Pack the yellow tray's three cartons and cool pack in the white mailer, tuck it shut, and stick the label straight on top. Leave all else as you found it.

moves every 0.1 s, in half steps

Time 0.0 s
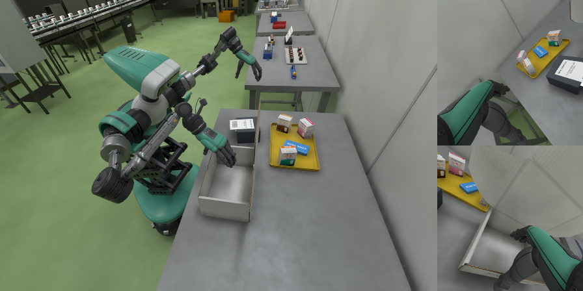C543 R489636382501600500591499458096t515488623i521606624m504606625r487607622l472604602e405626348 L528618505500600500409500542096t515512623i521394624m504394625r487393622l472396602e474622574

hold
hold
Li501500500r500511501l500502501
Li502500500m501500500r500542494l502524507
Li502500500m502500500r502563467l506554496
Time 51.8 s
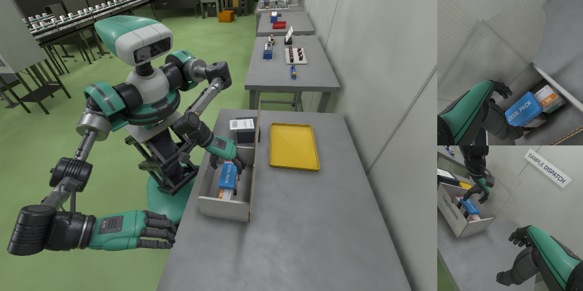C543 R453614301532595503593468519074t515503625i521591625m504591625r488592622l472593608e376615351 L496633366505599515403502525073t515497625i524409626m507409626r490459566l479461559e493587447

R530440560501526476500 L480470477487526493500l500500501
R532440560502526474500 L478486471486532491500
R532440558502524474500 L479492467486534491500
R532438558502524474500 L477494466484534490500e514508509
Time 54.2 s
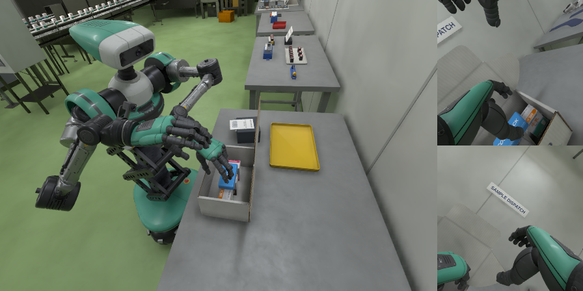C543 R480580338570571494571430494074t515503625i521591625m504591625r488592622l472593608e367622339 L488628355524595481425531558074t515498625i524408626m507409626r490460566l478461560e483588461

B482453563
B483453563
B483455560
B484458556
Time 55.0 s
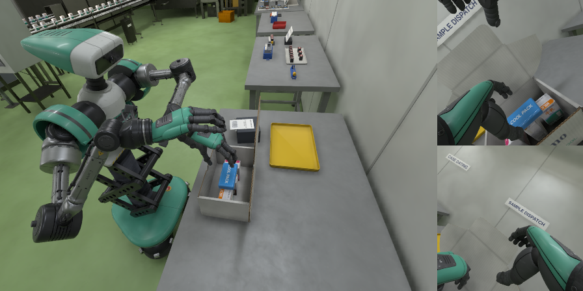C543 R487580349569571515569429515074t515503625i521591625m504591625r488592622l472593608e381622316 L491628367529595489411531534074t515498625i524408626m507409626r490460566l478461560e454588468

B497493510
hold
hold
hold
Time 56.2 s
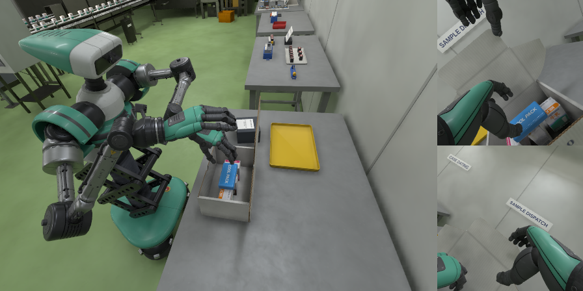C543 R495580349569571516569430516074t515503625i521591625m504591625r488592622l472593608e387622317 L493626368537591483415541535058t515490625i524416626m506417626r490460566l478461560e453589471

R547498500 L516480501484514472500t500497500i500504500m500504500
R529498500 L514478501482516471500i500499500
R511498498 L514478501482516469500t500494500i500501500m500505499r500500498l501500499e507506532
L515480499482514469500t500498500m500501500r500501500l501500500e506508530
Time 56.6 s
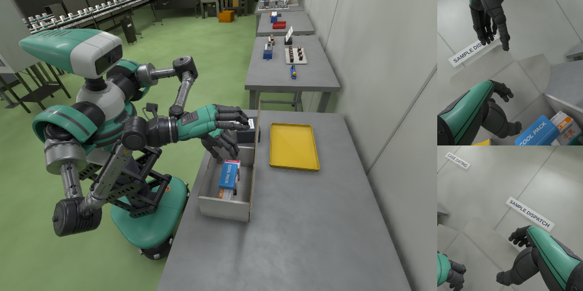C543 R501580349569571515569430516074t515503625i521591625m504591625r488592622l472593608e393621320 L497621368552579467431562537052t515487625i524418626m506421625r490460565l479461559e455590478

L516480500482514469500t500497500i500503500m500502500r500501500e506514528
L518482502482516471500t500501500i500501500m500499500r500500501e506522528
L518482502482516469500e506526528
R500498502 L518478502480514469500e504526521
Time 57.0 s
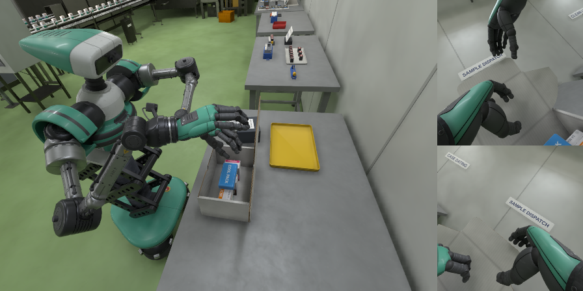C543 R501580349569571515569429516074t515503625i521591625m504591625r488592622l472593608e393621320 L501616367563561452450579534051t515487625i524420626m506420625r490460566l479461560e456593483

L516482500482514471500m500499500
L516482500483514474500
L512490501488510479500
L508492500491506486500
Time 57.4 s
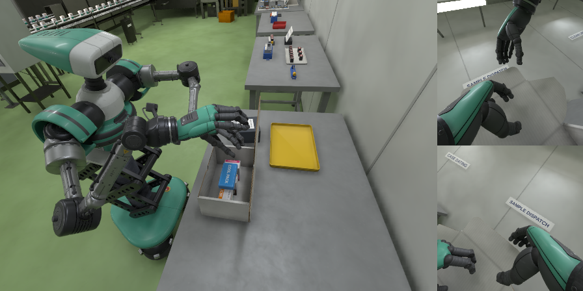C543 R501580349569571515569429516074t515503625i521591625m504591625r488592622l472593608e393621320 L504613367567544441467590529052t515487625i524420626m506420625r490460566l479461560e457599486

L504494499495504493500
L500498500
hold
hold
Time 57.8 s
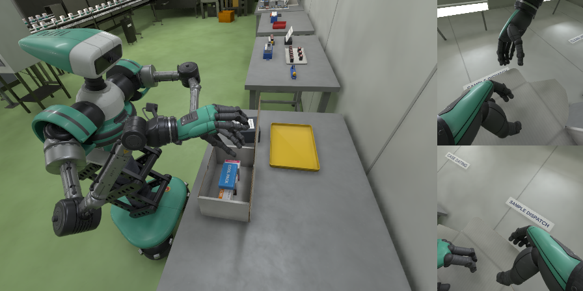C543 R501580349569571515569429516074t515503625i521591625m504591625r488592622l472593608e393621320 L504612366567542439469591528052t515487625i524420626m506420625r490460566l479461560e457600487

R514500509 L506500499
R531500519 L513500499
R551504530 L521500496
R562510536 L528500496e500496490
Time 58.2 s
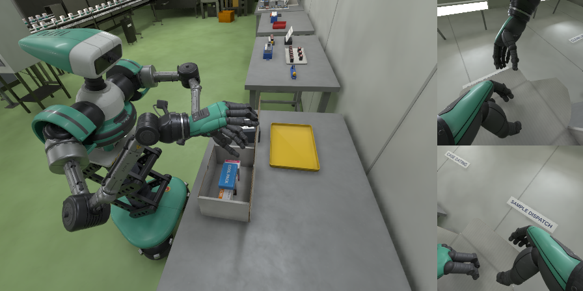C543 R508581353569571515569430516074t515503625i521591625m504591625r488592622l472593608e398621323 L507612366567542439469591528052t515487625i524420626m506420625r490460566l479461560e457601486

R553522530 L528500496
R533530519 L521498496
R502530511 L511500496
R474522509 L507500497
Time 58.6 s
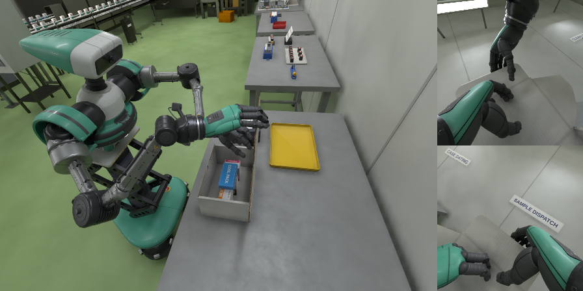C543 R513586357569571515569429516074t515503625i521592625m504591625r488592622l472593608e402623326 L512613365567542439469591528052t515487625i524420626m506420625r490460566l479461560e457601484

R455516509 L504504499
R449516509 L504506499
R451522510i500496501 L506514499
R455528509i500494501 L508520500
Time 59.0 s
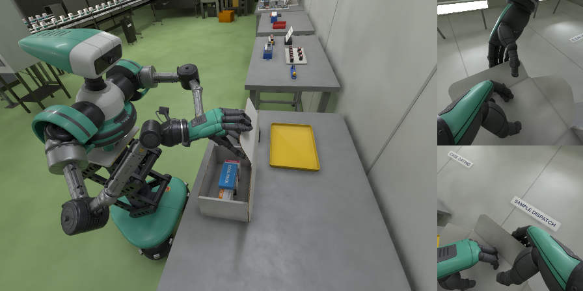C543 R503590359569570515569429516076t515503625i521597624m504591625r488592622l472593608e394627323 L511614365567541439470591528051t515487625i524420626m507421624r490460566l479461560e456602484

R459538507i500492501 L510528500m499498501
R466544507 L508532502
R474552505i501491502 L506538501e499514496
R483554502i501490502 L502540502m499498502e499514496
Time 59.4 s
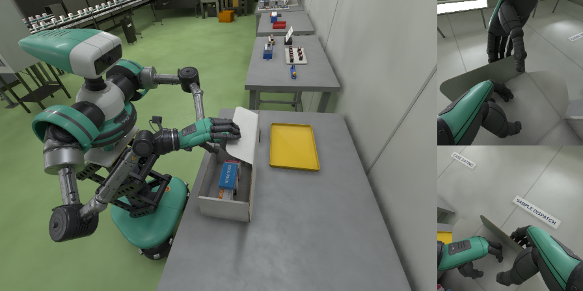C543 R496598361570570515568429516076t515502625i521594625m504592625r488592622l472593608e385631320 L512620365567542439469591528052t515487625i524420626m506420625r490460566l479461560e456605483

R492554500 L488540510e500516508
R498548500i500492500 L469532520t500503500i500497500m499495501e501514523
R500540500m500499500 L447520537500498502500t500508500i500491500m500492499e501506541
R500528500i499495500 L431506554497494503500t500513500i500486500m500488499e500500555
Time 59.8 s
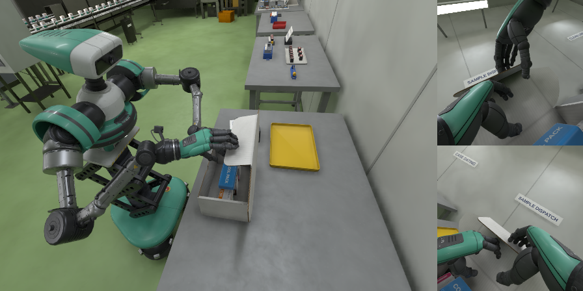C543 R495607361569570516568429516073t515502625i522587626m504593625r488592622l472593608e380634319 L504626371568542440468591527064t515492625i524414626m506413626r490460566l479461560e456608488

R502526498m500498500 L429498572494490509500t500516500i500485500m501486499e498500565
R504528499i499499500 L438494585493484515500t500502500i500499500m501499500e495500569
R509530498i499501500m500496501 L456490591490480516500t500502499i500499499m500498499e492500566
R511530498502500502500i500505500m500495501 L468488589490478518500t500505499i500495499m500495499e489502559
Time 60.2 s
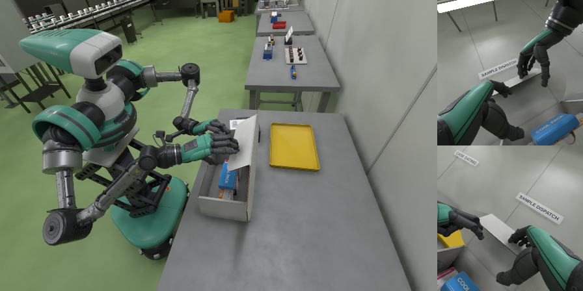C543 R496611361570570515568429516073t515502625i521586626m504594625r487594622l472593608e378636320 L492624389570545445457589517080t515501624i524406626m506405625r490460566l479461560e455608502

R513524499 L483490570491482514500m500493500e490502545
R511518498i500504500m500495500r500498500 L492494547494486511500
R507512497m500495500 L499496524
Rr500498500
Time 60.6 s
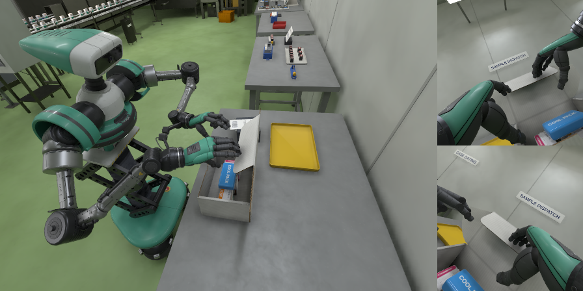C543 R497614361570570516568429516073t515502625i521591626m504590625r488593621l472593608e378637320 L490623398572548449450586510093t515507624i524400625m506399625r490460566l479461560e454608509

Rr500497500
hold
Rm499498500
Rm499499500
hold
L502502498
Rm500499500r500499501
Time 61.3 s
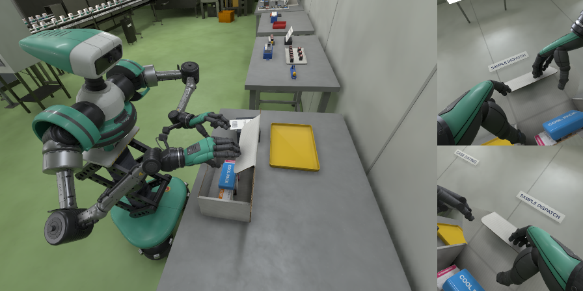C543 R497614361569570516568429516073t515502625i521591626m504590625r488591621l472593608e378637320 L491623398572548449450586510093t515507624i524400625m506399625r490460566l479461560e454608509

hold
Ri500500499m500500499
Rm500501500
R502498500 L500500508500498502500
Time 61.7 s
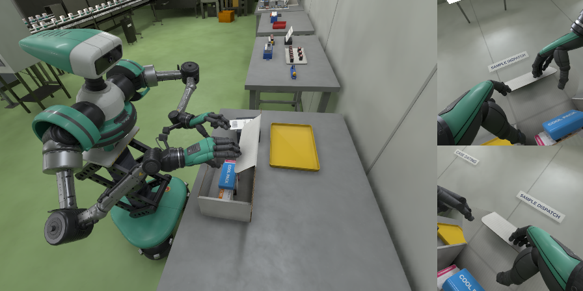C543 R497614361569570516568429516073t515502625i521591625m504590625r488593622l472593608e378637320 L491623398572548449450586510093t515507624i524400625m506399625r490460566l479461560e454608509

R498490500m500501500 L504498521497494503500
R494474499r499497500 L509498541494490507500
R491456494m500501500 L515496561493486513500e487496540
R493438484 L523494573491482514500e483492548
